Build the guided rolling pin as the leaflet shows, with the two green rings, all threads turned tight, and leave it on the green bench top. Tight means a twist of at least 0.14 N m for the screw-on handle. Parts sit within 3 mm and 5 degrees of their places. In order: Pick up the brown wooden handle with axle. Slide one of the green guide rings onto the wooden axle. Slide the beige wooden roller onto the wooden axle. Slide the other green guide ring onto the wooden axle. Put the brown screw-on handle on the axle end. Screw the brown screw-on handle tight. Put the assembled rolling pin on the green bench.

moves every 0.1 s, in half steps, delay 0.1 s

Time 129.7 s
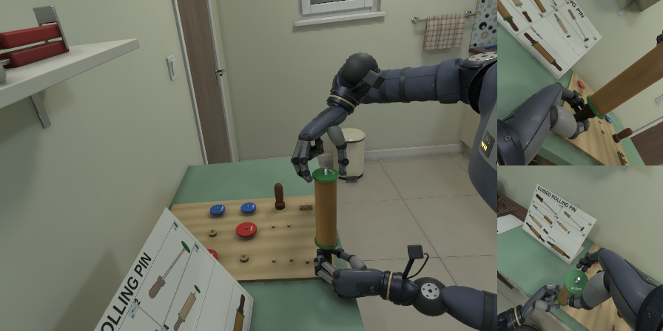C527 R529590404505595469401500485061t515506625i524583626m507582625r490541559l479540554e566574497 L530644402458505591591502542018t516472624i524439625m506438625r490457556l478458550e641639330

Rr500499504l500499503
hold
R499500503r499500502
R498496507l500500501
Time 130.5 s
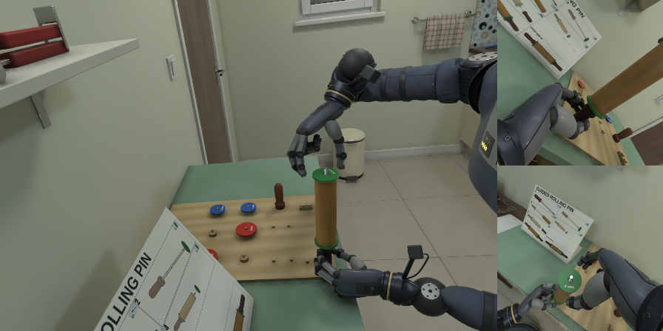C527 R529587409505595469401500485068t515505625i524589626m507588625r490540566l478538559e568574500 L530644402458506591591502542018t516472624i524439625m507438625r490457556l478458550e641639330

R484500564505484502500t500502500i500498500m500496500
R479518568506476504500t500510500i500490500m500488500
R475532570507472506500m500488500
R475542570509468507500t500510500i500490500m500495500e554514539
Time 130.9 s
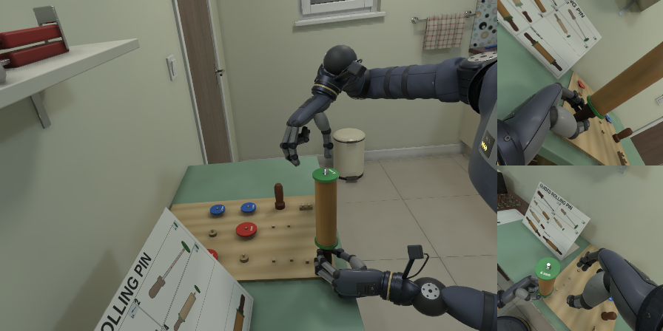C527 R526588421506596472403499474061t515508625i524585626m507584625r490540566l478539560e577575508 L530644402458506591591502542018t516472624i524439625m507438625r490457556l478458550e641639330

R473546570509464507500t500502500m500497500
R473548568509462507500t500502500
R473548570509464507500t500501499i500498499m500497499 L499504498
R473550570509464507500t500505499i500497499m500497499r500500498l501500498
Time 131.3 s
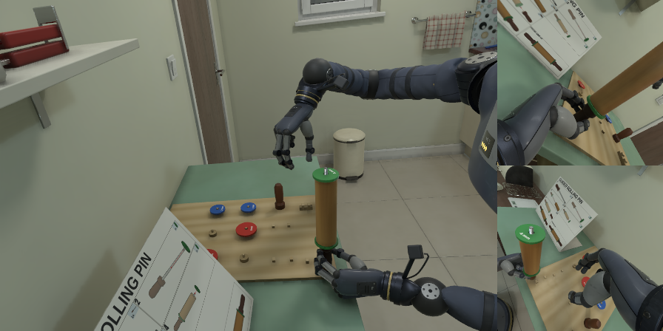C527 R519599438507598481416496447044t515516625i524576626m507576625r490540566l478539560e587578515 L530644402458506591591502542018t516472624i524439625m507438625r490457556l478458550e641639330

R473548570510462509500t500501500i500501500m500501500r500501500l501500500
R475548570510462509500
R475548570510464509500r500500501
R475548570511464506500
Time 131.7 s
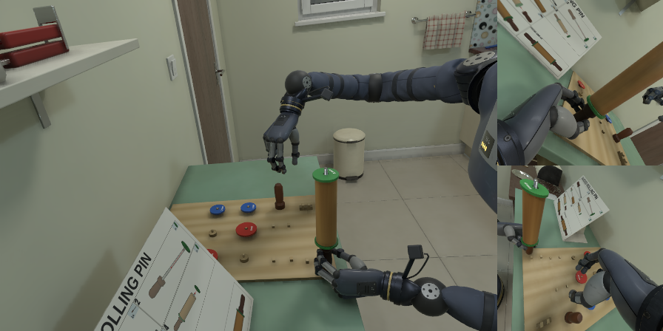C527 R514610454505599490434496425043t515518625i524576626m507576625r490541566l479539559e591581517 L530644402458506591591502542018t516472624i524439625m507438625r490457556l478458550e641639330

R475548568511464506500
R476552561509466507500
R480554555507470508500
R485550540507478506500
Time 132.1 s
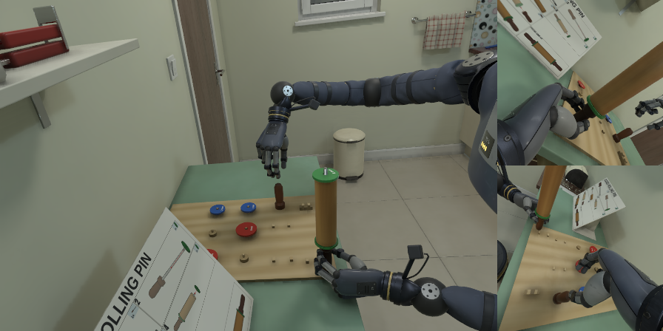C527 R509619467502600497452498412043t515517625i524576626m507576625r490540566l479539559e590584515 L530644402458506591591502542018t516472624i524439625m507438625r490457556l478458550e641639330

R490544525505486502500
R496534512
R497524503
R498512501501500502500
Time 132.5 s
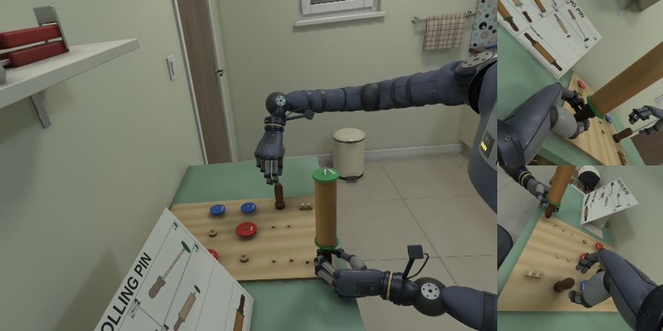C527 R507629473500600500463500407043t515517625i524576626m507576625r490540566l479539559e588587513 L530644402458506591591502542018t516472624i524439625m507438625r490457556l478458550e641639330

hold
hold
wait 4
R500504500
R500510500
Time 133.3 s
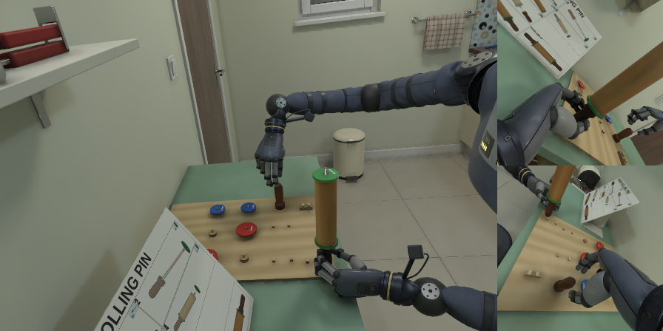C527 R506630473500600500463500407043t515517625i524576626m507576625r490540566l479539559e589588513 L530644402458506591591502542018t516472624i524439625m507438625r490457556l478458550e641639330

R500518500
R499524498
R501532497e502504499
R502536499
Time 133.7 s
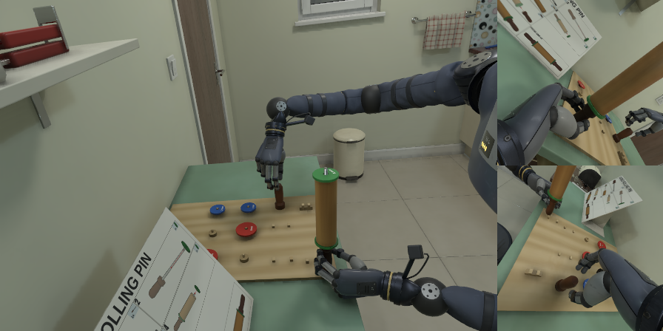C527 R506634473499600500463500407043t515517625i524576626m507576625r490540566l479539559e589590513 L530644402458506591591502542018t516472624i524439625m507438625r490457556l478458550e641639330

R501532502
R502528499499500498500t500505500i500495500m500496500
R500520500t500506500i500494500m500495500
R499514498t500506500i500494500m500495500
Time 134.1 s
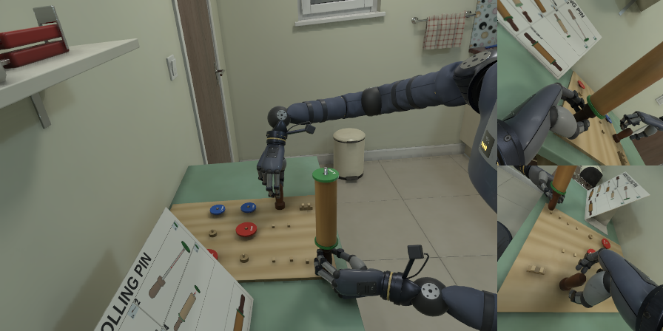C527 R507641473500600500463500407041t515518625i524575626m507575625r490540566l479539559e589591512 L530644402458506591591502542018t516472624i524439625m507438625r490457556l478458550e641639330

Rt500505500i500494500m500495500
Rt500505500i500494500m500495500
Rt500505500i500494500m500495500
Rt500505500i500494500m500495500
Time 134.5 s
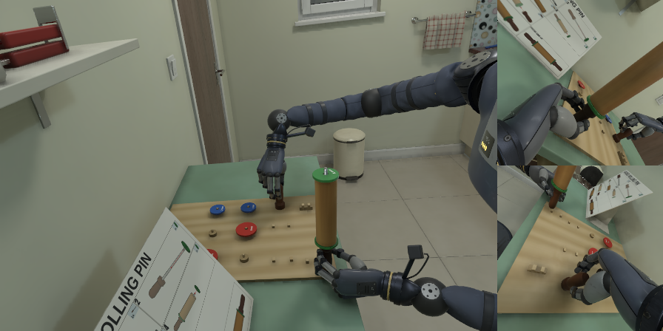C527 R507642473500600500463500407027t515526625i524567626m507569625r490540566l479539559e589592512 L530644402458506591591502542018t516472624i524439625m507438625r490457556l478458550e641639330

Rt500505500i500494500m500495500
Rt500500499i500499499m500495500
Rt500500499m500495500
Rt501508498i499495499m500499499
